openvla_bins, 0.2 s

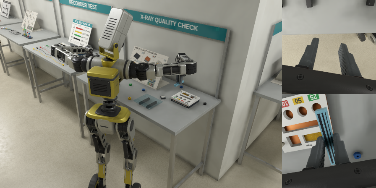R 301 -95 1886, -1 87 50, -73 -35 59, 17. L -439 -190 2101, 0 87 49, 51 42 -75, 38. Base. Camera 984, 0 -87 -49

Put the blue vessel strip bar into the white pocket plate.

140 136 116 129 67 94 1 128 128 128 128 128 128 87 128 128 128
